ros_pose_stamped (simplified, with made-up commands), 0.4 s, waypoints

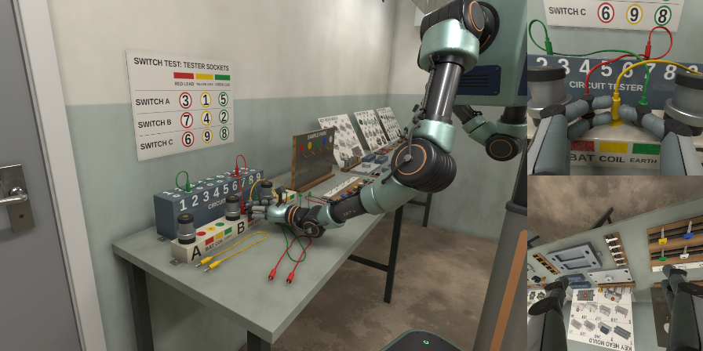R 427 -294 224, 42 -15 -89, -5 98 -19, 126, tips 0 -75 146, 12 74 147, -12 74 147. L 471 517 64, 94 35 -1, 35 -94 0, 5, tips 0 12 130, 12 -11 132, -12 -11 132. Base. Camera -305 993 420, 79 -54 -28, -56 -83 1
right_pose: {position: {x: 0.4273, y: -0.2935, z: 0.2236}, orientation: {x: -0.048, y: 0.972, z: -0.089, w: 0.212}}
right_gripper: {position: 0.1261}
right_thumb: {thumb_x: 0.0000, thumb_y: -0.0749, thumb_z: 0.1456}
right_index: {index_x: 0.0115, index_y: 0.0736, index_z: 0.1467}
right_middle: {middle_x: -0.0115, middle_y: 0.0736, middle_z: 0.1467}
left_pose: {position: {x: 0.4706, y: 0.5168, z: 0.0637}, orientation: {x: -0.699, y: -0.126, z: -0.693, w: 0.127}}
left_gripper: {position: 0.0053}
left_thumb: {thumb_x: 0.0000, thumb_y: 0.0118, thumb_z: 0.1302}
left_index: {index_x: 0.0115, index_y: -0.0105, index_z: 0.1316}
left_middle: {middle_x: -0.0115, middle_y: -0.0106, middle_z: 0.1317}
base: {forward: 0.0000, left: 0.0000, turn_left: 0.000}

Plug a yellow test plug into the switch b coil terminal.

right_pose: {position: {x: 0.4277, y: -0.2931, z: 0.2232}, orientation: {x: -0.048, y: 0.972, z: -0.089, w: 0.212}}
left_pose: {position: {x: 0.4716, y: 0.5178, z: 0.0621}, orientation: {x: -0.698, y: -0.127, z: -0.693, w: 0.127}}
left_gripper: {position: 0.0182}
left_thumb: {thumb_x: 0.0000, thumb_y: 0.0193, thumb_z: 0.1297}
left_index: {index_x: 0.0115, index_y: -0.0174, index_z: 0.1311}
left_middle: {middle_x: -0.0115, middle_y: -0.0189, middle_z: 0.1312}
base: {forward: 0.0000, left: 0.0001, turn_left: 0.000}
